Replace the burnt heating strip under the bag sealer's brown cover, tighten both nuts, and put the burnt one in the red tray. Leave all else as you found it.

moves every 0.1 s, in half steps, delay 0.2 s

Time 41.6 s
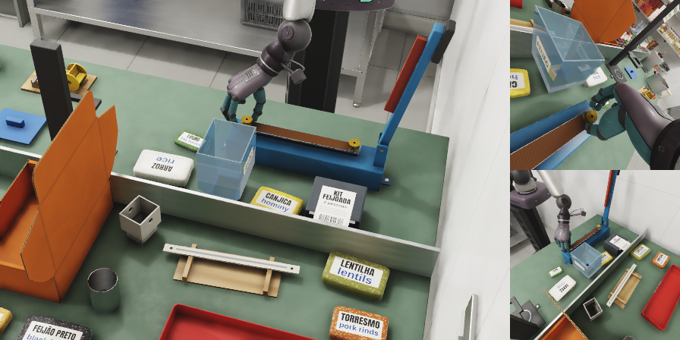C545 R501782577498600498401497484032t514522625i524569626m506569625r490540566l478539560e539663640

R509502501501626498500t502504499
R507500500501600498500t502504499
R507500500501564498500
R504500501501534498500
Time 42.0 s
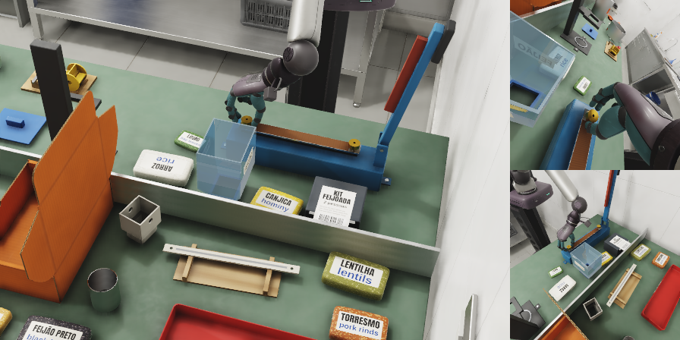C545 R502782577498600500414498550029t515525624i524569626m506569625r490540566l478539560e540673631

R502500501
Rt500501500
hold
hold
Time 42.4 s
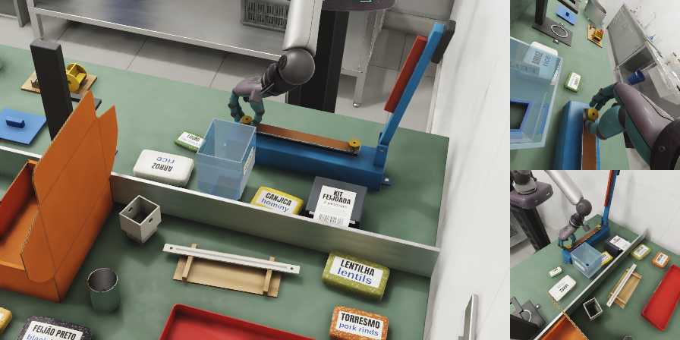C545 R503782577499600501422498562028t516526624i524569626m506569625r490540566l478539560e539676629

Rt500499500i500494500m500495500
hold
Rt499498500i500494500m500495500
Ri500496500m500495500
Ri500499500m500495500
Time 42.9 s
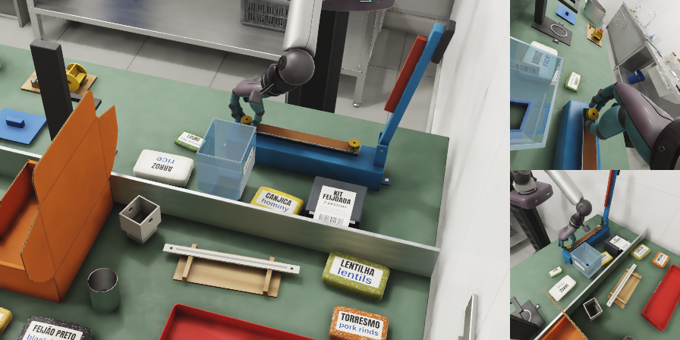C545 R503782577499600501422498562024t515525624i524564626m506564625r490540566l478539560e539676629

Rt500501500i499497499m500499499
Rt501506499i499496498m500498498r500500499l501501499
Rt501510498i499494498m500496497r500500497l501500497
Rt501511498i499493498m500495498l501500497
Rm500495498r500500497l501500497
R500498500500490500500t501509498i499492498r500500497l501500497
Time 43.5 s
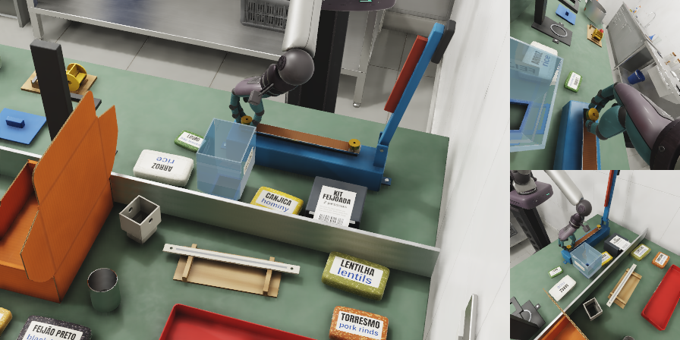C545 R503782577499600501422498562021t515527624i524563625m506562625r490540563l479539558e539676629

R500498500500466500500m500494498
R500498500500436500500r500500497l500500498
R500498500499402502500
R502496501499376502500m500495498r500501497l500500498
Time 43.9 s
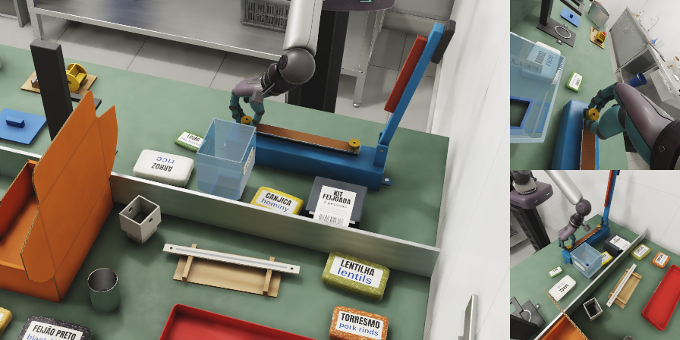C545 R503782577499600501415498552020t515527624i524562625m506562625r490540560l479539555e539674631

R502496501500360500500e506428562
R502496501500352500500
R502498501500350500500i499495499r500501499l500501499
R502498504500356500500
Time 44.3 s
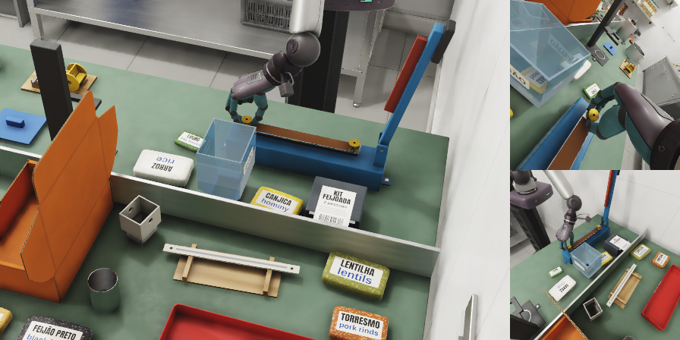C545 R502782576498600500401498488020t515526624i524560625m506561625r490541558l479539553e540663639

R506500506501370498500e453472553
R504500508501384498500t500512497i499497499m500498499r499501499l500501499e408486561
R504502508502390497500e366504574
R502500508499384497500
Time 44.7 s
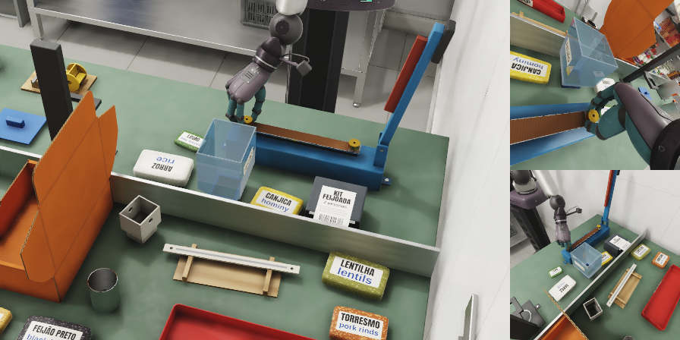C545 R503782576498600499433498426020t516526624i524560625m506561624r490542557l478540552e535658647

R501498506499376497500t499509498i499494498m500495499r500501499l500501499
R499498504498364499500
R498498503498358499500
R497498505498354499500
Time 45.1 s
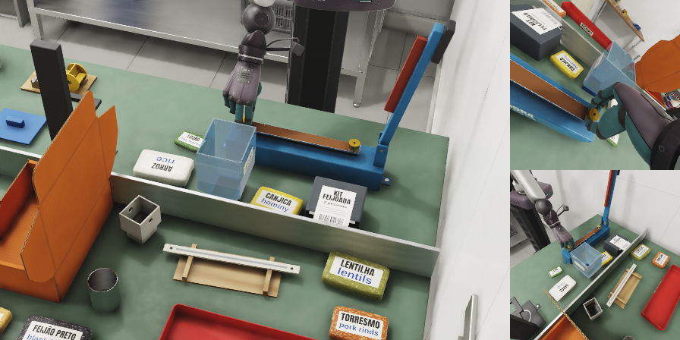C545 R503782576499600499489499401019t515528624i524561626m506563625r490543556l478542551e513662659

R497498505499352497500
R497498505499352497500
R497498505499352497500
R495500504499352497500
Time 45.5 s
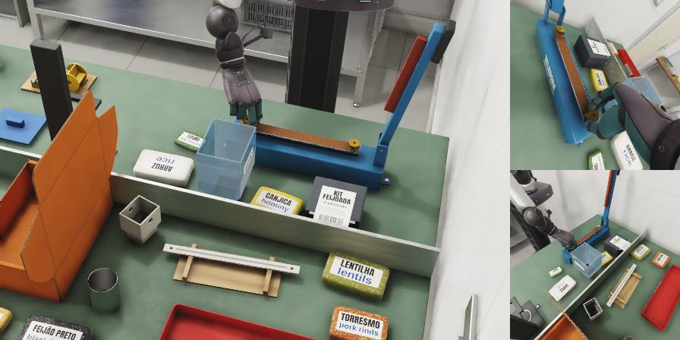C545 R503782576500600499561499421020t516526624i524560625m506562625r490543556l478542551e499673661

R495500504501354498500
R495500504501370498500
R496498502500392500500
R496494502500430500500
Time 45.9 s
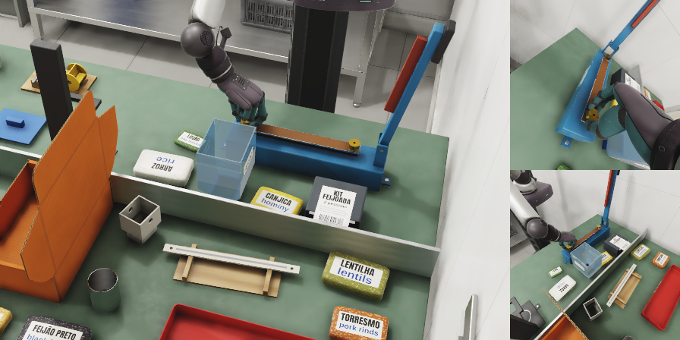C545 R503782577502600499599498485019t516527624i524561625m506562625r490543556l478542551e496688651

R499490502502462501500
hold
R500492500
hold
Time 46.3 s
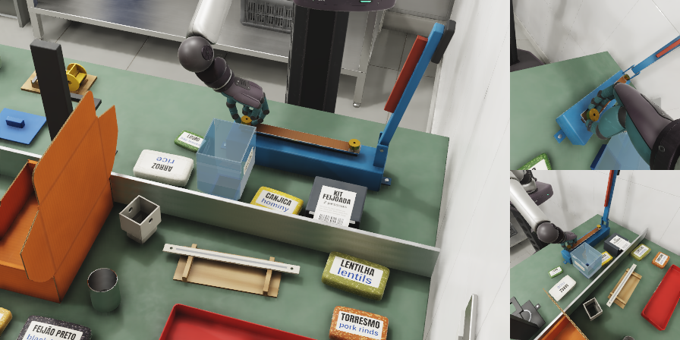C545 R503781577502600500599498516020t515527624i524561625m506563626r490543556l478542551e498693645

hold
Rt500508498i499495498m500494497
R500502500t500504499i500498499m500497499
R500506500t500499500i500501500m500501500
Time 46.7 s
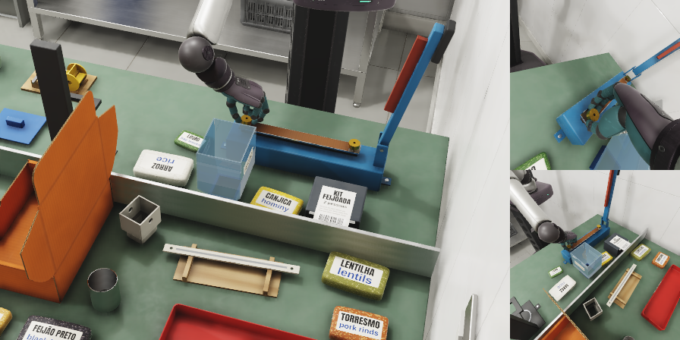C545 R503781577502600501599498517020t514527624i524561625m506563626r490543556l478542551e499693644

Rt500497500i500502500m500502500
Rt500495500i500504500m500504500
Rt500497500
Rt500501500
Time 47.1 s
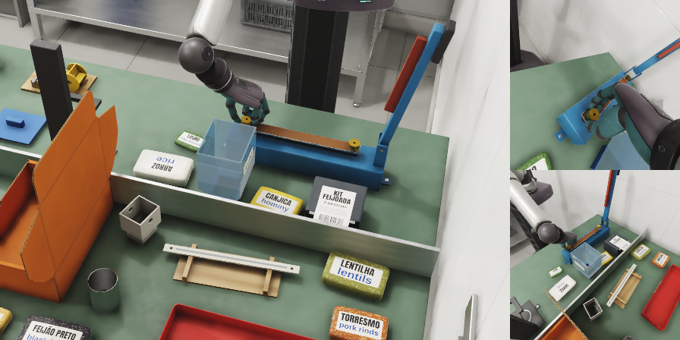C545 R503782577502600501599498516025t514525624i524564625m506566626r490543556l478542551e498694644

Rt501502500i500504500m500503500r500499502l500499501
Rm500502500r500497503l501498505
Rr500498506l501499504
Rt500500501r500499504l501498504
R503498502l501499504
